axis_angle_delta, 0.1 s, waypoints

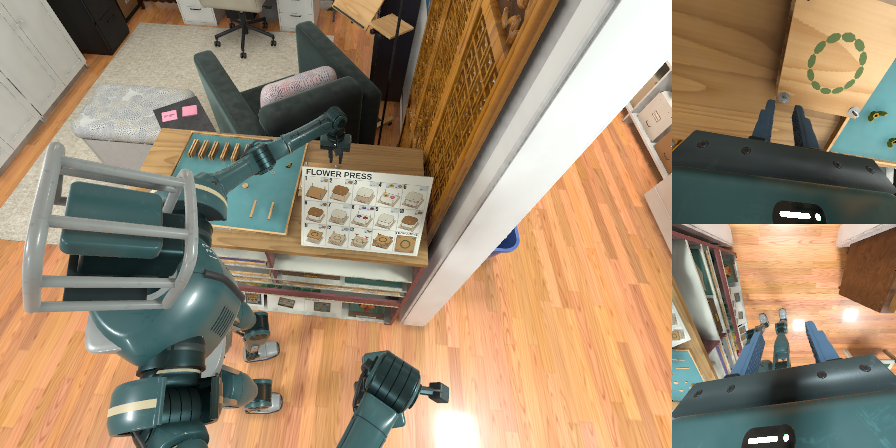R 421 -245 1243, 0 0 -100, -1 -100 0, 58. L 473 608 953, 1 0 -100, -96 28 -1, 25. Base. Camera 330 -289 1952, 9 51 -85, 99 -15 1

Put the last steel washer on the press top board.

right position: 0.0 0.0 0.0
left position: -6.0 0.8 4.2; rotation: -0.25 -0.05 -0.97 17.4
base: 0.0 0.0 0.0
